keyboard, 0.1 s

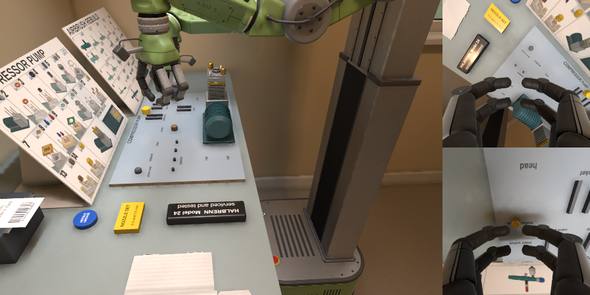R -200 439 1074, -12 99 -1, 5 0 -100, 17, tips 18 -17 130, 18 17 130, -18 17 130, -18 -17 130. L -131 272 602, 0 100 0, -69 0 73, 15, tips 19 15 131, 18 -16 131, -18 -15 130, -18 15 130. Base. Camera 1278, 0 55 84, 100 0 0

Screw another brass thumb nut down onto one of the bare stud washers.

R> a1 f4
